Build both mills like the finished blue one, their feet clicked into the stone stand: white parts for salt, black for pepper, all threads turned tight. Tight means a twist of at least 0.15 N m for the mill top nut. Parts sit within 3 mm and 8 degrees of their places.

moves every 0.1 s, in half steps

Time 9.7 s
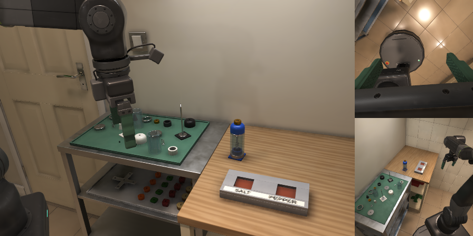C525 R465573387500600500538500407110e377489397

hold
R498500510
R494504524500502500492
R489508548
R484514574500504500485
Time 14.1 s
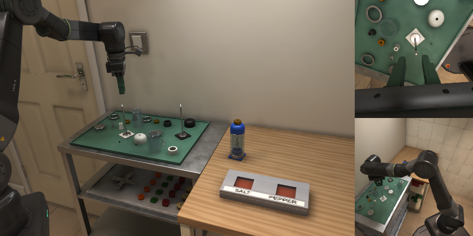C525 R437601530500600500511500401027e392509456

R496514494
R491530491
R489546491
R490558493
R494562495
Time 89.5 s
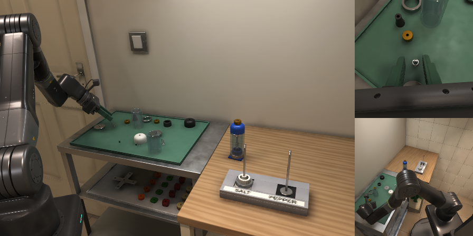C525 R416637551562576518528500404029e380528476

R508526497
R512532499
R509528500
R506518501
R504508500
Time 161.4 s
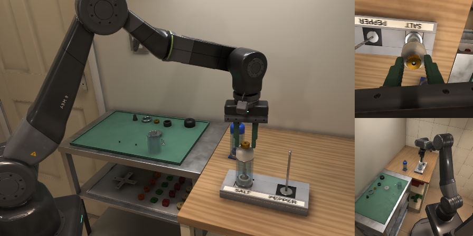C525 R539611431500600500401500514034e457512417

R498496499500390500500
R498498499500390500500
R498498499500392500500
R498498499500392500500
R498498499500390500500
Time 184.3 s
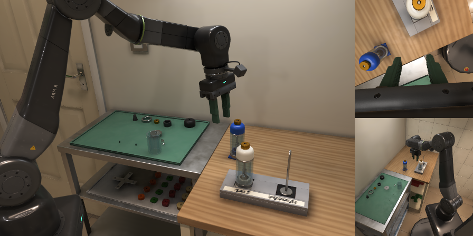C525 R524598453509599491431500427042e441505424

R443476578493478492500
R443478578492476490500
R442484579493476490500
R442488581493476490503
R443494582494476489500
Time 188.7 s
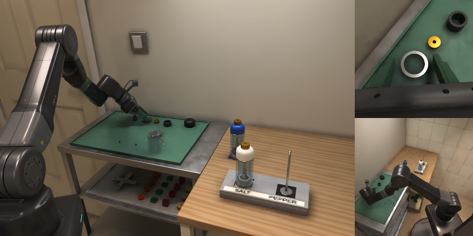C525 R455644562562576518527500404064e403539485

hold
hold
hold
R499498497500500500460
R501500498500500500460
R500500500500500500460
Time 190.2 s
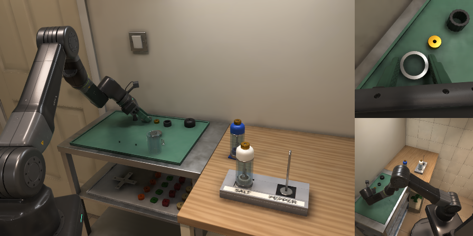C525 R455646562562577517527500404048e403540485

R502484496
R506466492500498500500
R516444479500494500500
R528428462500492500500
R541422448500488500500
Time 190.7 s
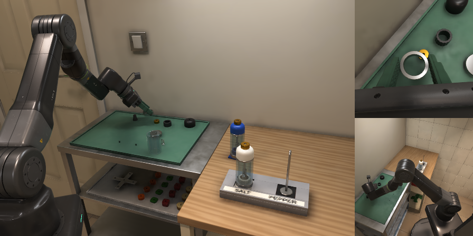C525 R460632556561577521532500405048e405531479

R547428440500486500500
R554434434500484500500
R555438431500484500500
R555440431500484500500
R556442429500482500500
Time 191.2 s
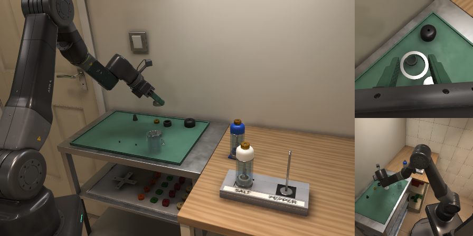C525 R474615538557577530547500412048e412513459

R556444429500482500500
R557446427500484500500
R557448427498484499500
R558452425500482500500
R559456423500482500500
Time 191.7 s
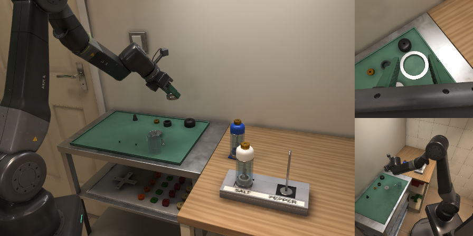C525 R491602518550577540562500421048e417501439

R559458421500482500500
R559462421498482499500
R562464420498482499500
R563470419498480499500
R561474418498480499500
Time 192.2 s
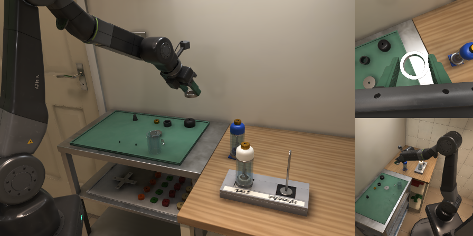C525 R506593498543577547573500432048e420496424

R560476420500480500500
R560480420500478500500
R563486419500478500500
R564490417500480500500
R562494416498480499500
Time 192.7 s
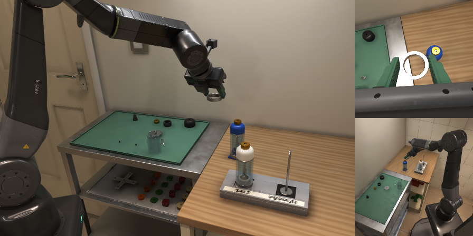C525 R526589474532577555586500449048e429497415

R562498416498478499500
R562504416500480500500
R564506417500480500500
R562510416501480498500
R562514416501480498500
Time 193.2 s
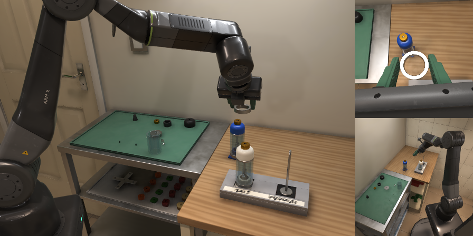C525 R542590453522577560594500466048e445503408

R561516418500480500500
R561520418500480500500
R560524420500482500500
R558526421500482500500
R555530426500482500500
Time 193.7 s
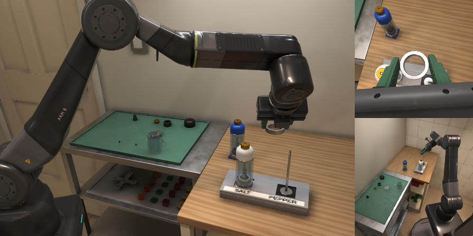C525 R560597429509577564599500486048e466516399

R549534434500484500500
R531532455501490498500
R514526478501496498500
R503512493498498499500
hold
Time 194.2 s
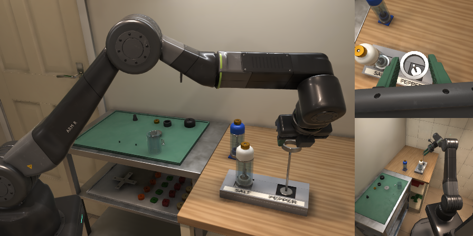C525 R567604420504577564600500493048e476527394

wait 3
R497498501
R495498502
R494498504
R497498503
hold
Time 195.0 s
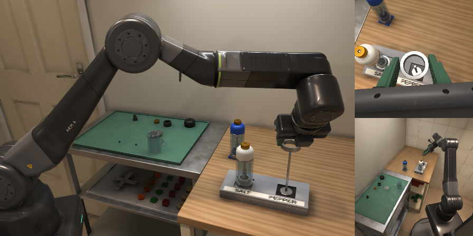C525 R567604420504577564600500493048e476527395

hold
R498506499
R497516501
R497534501
R497550501
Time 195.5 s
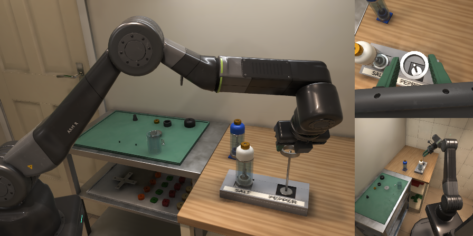C525 R567608421504577564600500493048e477528395

R498566499
R498576499
R498582499
R498578499
R497568501
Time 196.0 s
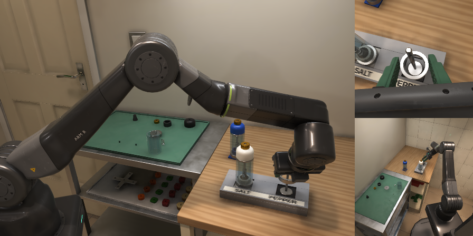C525 R567632420504577564600500493048e483537394

R497556501
R497538501
R498522499
R498508499
hold
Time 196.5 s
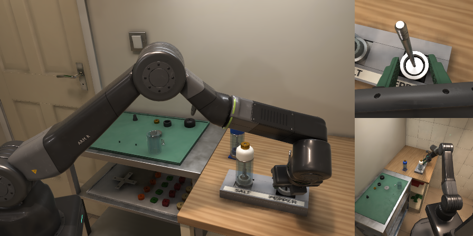C525 R567639420505577564600500493048e486542394

R497498501
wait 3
R497498501
R497504501
R497510501
R499508502
R499502502
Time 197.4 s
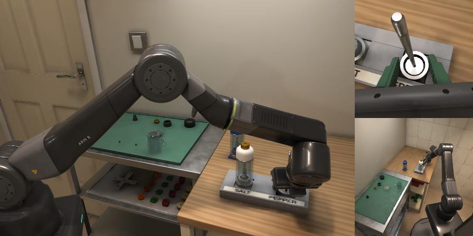C525 R567641421504577564600500493048e487543395

hold
hold
R497500501500500500516
hold
hold
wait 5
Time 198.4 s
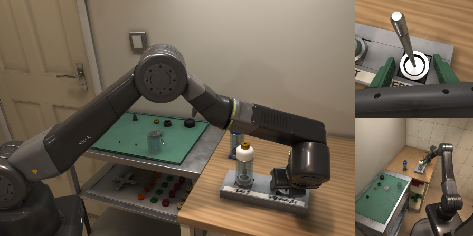C525 R567642421504577564600500493064e487543395

R497484497
R497466492
R496438485
R496416480
R493402490500498500500
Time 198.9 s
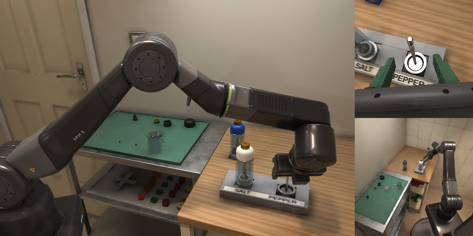C525 R566626417505577564600500493064e483536393

R488402508
R477420542500496500500
R468442576500492500500
R464460594500492500500
R461472597500492500500
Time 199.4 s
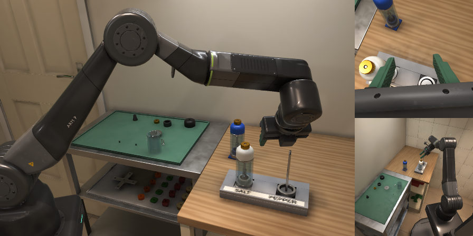C525 R560610431501577564600500498064e474525400

R458476598502492501500
R456478599502492501500
R454480598500492500500
R452482597500492500497
R451484594501492498500
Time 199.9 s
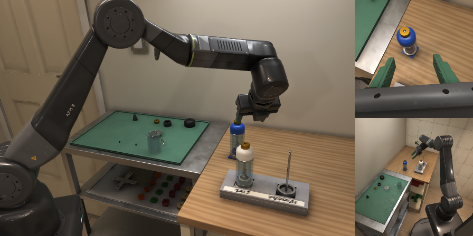C525 R547604461496577564600500506064e466519412

R447488593501492498496
R443490593500492500500
R443492593500492500500
R442494590500492500500
R439498587502492501497
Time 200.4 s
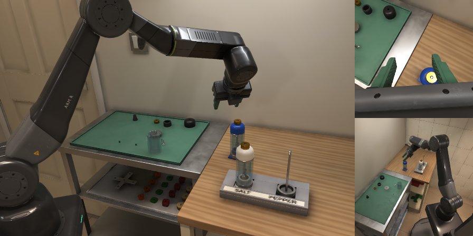C525 R532603487491577563599500513057e457515423

R435500585502492501500
R432504583500490500500
R432506583500492500500
R431508581500492500495
R428512577500492500500
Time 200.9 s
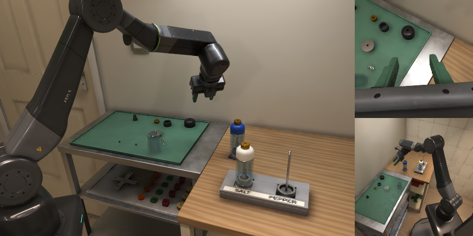C525 R513605510486577562598500521052e450514434

R427514575502492501500
R423518573502492501500
R422520570500492500495
R421522568500492500500
R420524565501492498496
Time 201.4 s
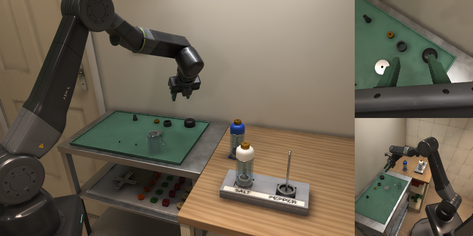C525 R492611531481577561596500529043e442514444

R419528564500492500500
R418530562502492501497
R417532559502492501500
R416532554500492500497
R414534554500492500500
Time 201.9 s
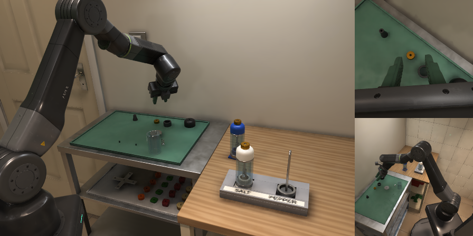C525 R470620548477577559593500536037e434518455

R413538551500492500496
R414540549500492500500
R414540545502494501497
R418538542503494499500
R426536539501494498500
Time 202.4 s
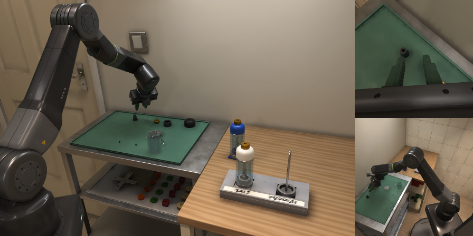C525 R446632561473577558591500542030e425523467

R446526528500496500500
R467516516
R484506506502498501500
hold
hold
hold
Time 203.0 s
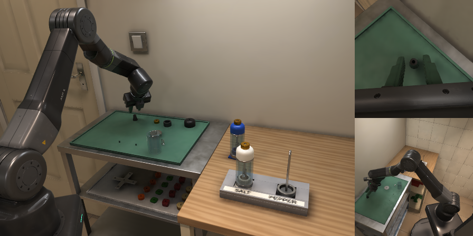C525 R440635565472576558590500544030e422526471

hold
hold
R500496496
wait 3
R498506499
R497514503
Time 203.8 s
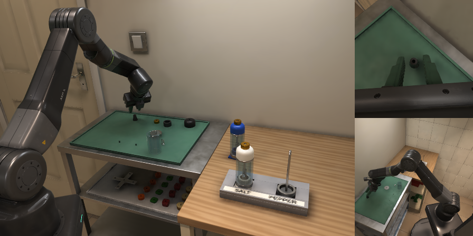C525 R440636565472576558590500544030e422527471

R492524507
R491530509
R493526506
R495516502
R497506501
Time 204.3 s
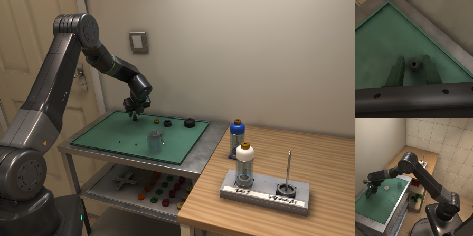C525 R439642567472577558590500544030e423531475

hold
hold
R499498497500500500470
hold
hold
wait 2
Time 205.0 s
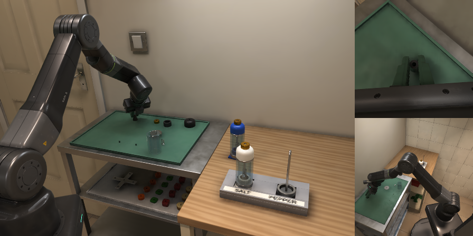C525 R439643567471577558590500544013e423531475

hold
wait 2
R503486493
R509472484500502500500
R527464464500504500500
R545462444500506500500
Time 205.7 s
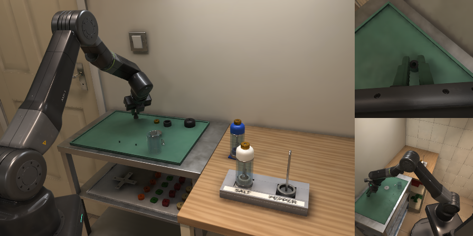C525 R440639565472577558590500543013e423527471

R559462432500506500500
R564468426500506500500
R566474422500508500500
R567476420498508499500
R567476420498508499500
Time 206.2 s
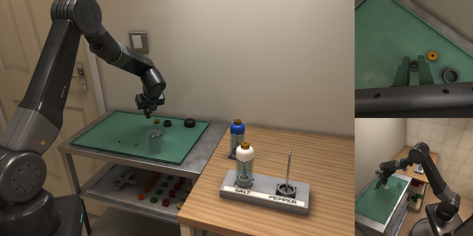C525 R459630543477577560593500536013e431518457

R566476422500508500500
R566478422500508500500
R567478420500508500500
R567478420500508500500
R567478420500508500500
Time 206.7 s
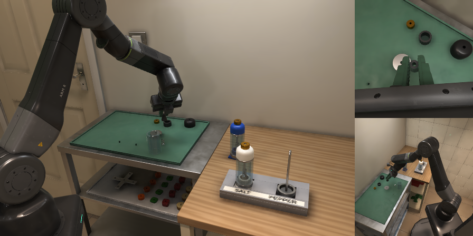C525 R478624522481576562596500529013e438512444

R566478422498508499500
R566476422498508499500
R567476420500508500500
R567476420500508500500
R567478420500508500500
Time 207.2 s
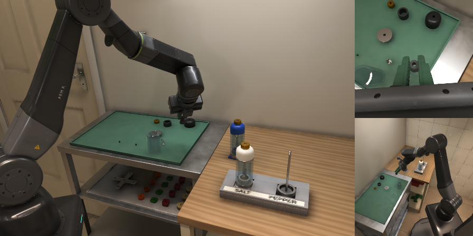C525 R497618500486577563598500521013e444509431

R566478422501508498500
R566478422501508498500
R567478420500508500500
R567478420500508500500
R566478422500508500500
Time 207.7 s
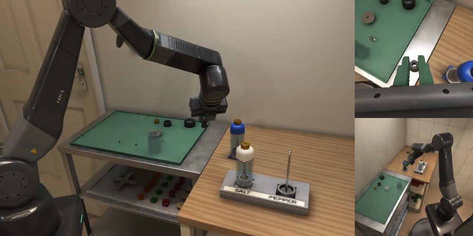C525 R516612479491576564599500514013e450509420

R566478422500508500500
R567478420498508499500
R567478420498508499500
R566476422500508500500
R566478422500508500500
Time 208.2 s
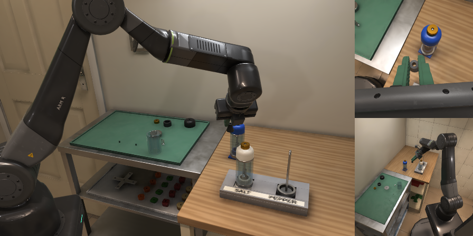C525 R535606457496577564600500506013e458511411

R566478422501508498500
R566478422501508498500
R566478422500508500500
R568480423500508500500
R566484422500508500500
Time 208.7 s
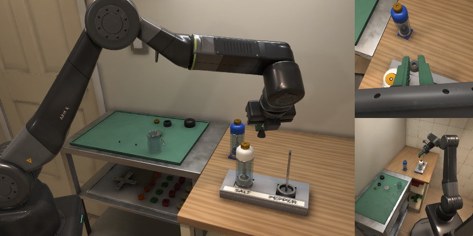C525 R554601435500577564600500499013e467518401

R562490425500508500500
R556498433501508498500
R538508455501506498500
R519514478
R506510492
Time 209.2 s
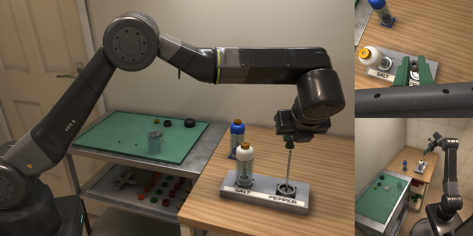C525 R566601421504576564600500494013e475526394

hold
hold
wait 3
R497498503
hold
R497498503
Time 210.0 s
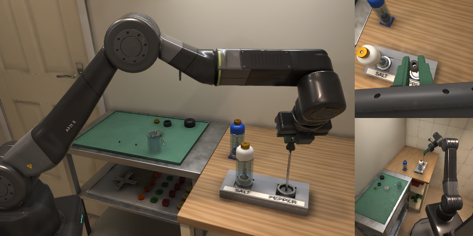C525 R566602420504576564600500493013e476526394

hold
hold
hold
R498508499
R498518499
R497514501
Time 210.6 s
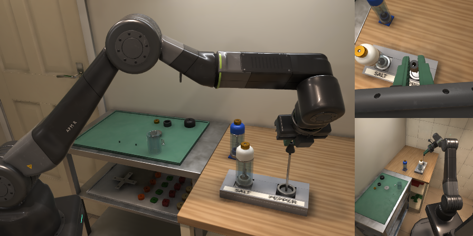C525 R567605420504576564600500493013e476527394

R497504501
hold
hold
R497506501
R497516501
R497534501
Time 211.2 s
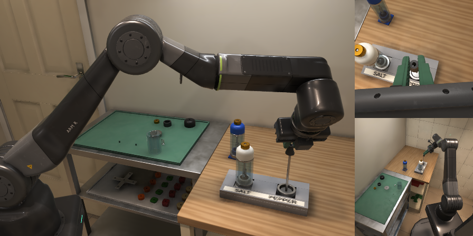C525 R566607420504576564600500493013e477528394

R498548499
R498562499
R498568499
R497572501
R499570502
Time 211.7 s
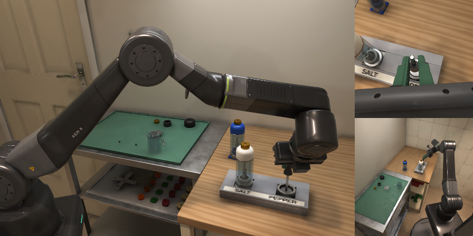C525 R566624420504576564600500494013e482534394

R499562502
R497554501
R498538499
R498522499
R497508501
